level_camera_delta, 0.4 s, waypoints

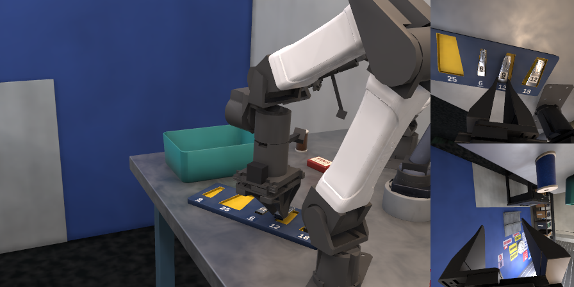R 201 343 1339, -84 43 33, -32 10 -94, 75. L 123 422 838, 0 100 0, 80 0 -60, 19. Camera 453, 1 34 94, 100 -2 0

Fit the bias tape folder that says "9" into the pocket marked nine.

R500500500 L405480564493501505490
